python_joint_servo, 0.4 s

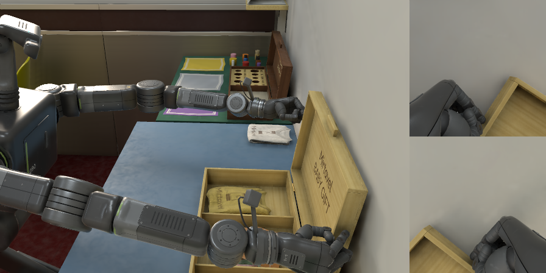R joints 109 24 -140 26 -112 -11 -27, 876 -347 1044, 76 64 -12, 65 -76 0, 0, tips 21 45 80, 17 48 125, 6 43 75, -10 40 66, -23 39 60. L joints 98 18 -88 33 122 -1 37, 877 156 1045, 62 -76 -21, -78 -57 -25, 0, tips 21 -44 80, 17 -48 124, 6 -43 74, -10 -40 66, -22 -38 60. Torso joints 183. Base. Camera 671 -940 1561, -8 88 -47, 100 8 -1
right.servo_j([1.904, 0.422, -2.435, 0.446, -1.963, -0.185, -0.479])
right.gripper.move(0.000)
right.move_thumb(0.021, 0.045, 0.080)
right.move_index(0.017, 0.048, 0.125)
right.move_middle(0.006, 0.043, 0.075)
right.move_ring(-0.010, 0.040, 0.066)
right.move_little(-0.023, 0.039, 0.060)
left.servo_j([1.715, 0.315, -1.538, 0.570, 2.131, -0.019, 0.645])
left.gripper.move(0.000)
left.move_thumb(0.021, -0.044, 0.080)
left.move_index(0.017, -0.048, 0.124)
left.move_middle(0.006, -0.043, 0.074)
left.move_ring(-0.010, -0.040, 0.066)
left.move_little(-0.022, -0.038, 0.060)
torso.move(0.183)
base.move(0.000, 0.000, 0.000)

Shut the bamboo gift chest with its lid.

right.servo_j([1.902, 0.448, -2.303, 0.509, -1.925, -0.129, -0.645])
right.move_thumb(0.021, 0.044, 0.080)
right.move_index(0.017, 0.048, 0.124)
right.move_little(-0.022, 0.038, 0.060)
left.servo_j([1.739, 0.297, -1.627, 0.567, 2.165, 0.009, 0.690])
left.move_index(0.018, -0.047, 0.125)
left.move_middle(0.007, -0.043, 0.074)
left.move_ring(-0.010, -0.040, 0.067)
left.move_little(-0.022, -0.039, 0.059)
